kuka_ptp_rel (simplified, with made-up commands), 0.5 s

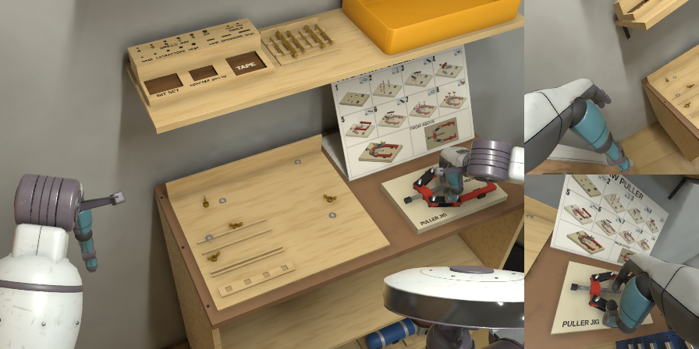R joints 148 80 -103 134 61 -85 80, 619 -369 78, 2 1 -100, 91 -42 2, 12, tips 24 35 134, 26 81 135, 9 54 92. L joints 144 80 -69 106 87 -93 26, 644 495 317, 0 0 -100, -100 0 0, 119, tips 22 14 152, 30 -130 154, 6 -130 154. Torso joints 282. Base. Camera -136 444 1195, 64 -26 -72, -40 -92 -2

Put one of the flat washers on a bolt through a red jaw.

R: PTP_REL {A1 -2.27, A2 -6.53, A3 2.02, A4 -1.31, A5 1.11, A6 3.34, A7 -1.81}
R: GRIP(16.6)
R: SET_thumb({thumb_x -0.2, thumb_y -2.6, thumb_z 0.0})
R: SET_index({index_x 0.0, index_y 2.9, index_z 0.1})
